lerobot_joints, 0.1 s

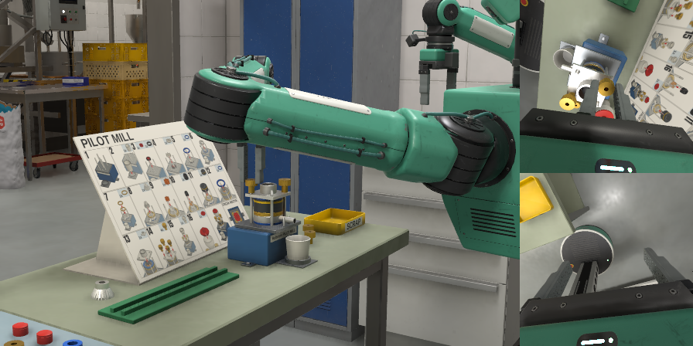R joints 123 60 -85 118 122 -110 65, 417 -284 304, 0 0 -100, 0 -100 0, 110. L joints 115 59 -101 115 106 -94 165, 500 291 171, 0 0 -100, 94 34 0, 23. Torso joints 578. Camera -549 1366 440, 68 -71 -17, -72 -69 0
{"right_j1.pos": 122.9, "right_j2.pos": 60.2, "right_j3.pos": -85.5, "right_j4.pos": 118.4, "right_j5.pos": 121.5, "right_j6.pos": -110.1, "right_j7.pos": 64.6, "right_grip.pos": 100, "left_j1.pos": 114.8, "left_j2.pos": 59.3, "left_j3.pos": -100.7, "left_j4.pos": 115.5, "left_j5.pos": 105.8, "left_j6.pos": -94.3, "left_j7.pos": 165.4, "left_grip.pos": 21, "t1.pos": 578.0}

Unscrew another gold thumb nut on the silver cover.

{"right_j1.pos": 122.9, "right_j2.pos": 60.2, "right_j3.pos": -85.5, "right_j4.pos": 118.4, "right_j5.pos": 121.5, "right_j6.pos": -110.0, "right_j7.pos": 64.5, "right_grip.pos": 100, "left_j1.pos": 114.9, "left_j2.pos": 59.3, "left_j3.pos": -100.7, "left_j4.pos": 115.4, "left_j5.pos": 105.9, "left_j6.pos": -94.2, "left_j7.pos": 159.0, "left_grip.pos": 0, "t1.pos": 578.1}
